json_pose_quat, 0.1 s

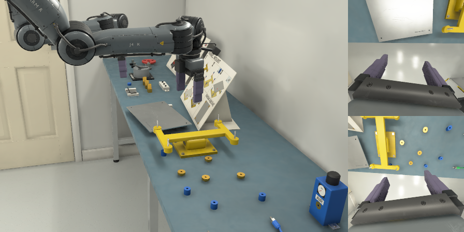R 574 -103 302, 4 6 -100, 27 -96 -5, 94. L 413 345 244, 7 -9 -99, -13 -99 8, 94. Base. Camera 250 -1174 708, 23 89 -40, 97 -24 2
{"right": {"position": [0.574, -0.103, 0.302], "rotation": [0.028, -0.990, -0.133, -0.022], "gripper": 0.094}, "left": {"position": [0.413, 0.345, 0.244], "rotation": [0.042, 0.996, -0.062, 0.039], "gripper": 0.094}, "base": [0.000, 0.000, 0.000]}

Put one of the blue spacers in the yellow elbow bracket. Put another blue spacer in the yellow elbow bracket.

{"right": {"rotation": [0.029, -0.990, -0.133, -0.023]}, "left": {"rotation": [0.042, 0.997, -0.062, 0.038]}, "base": [0.015, -0.040, 0.062]}
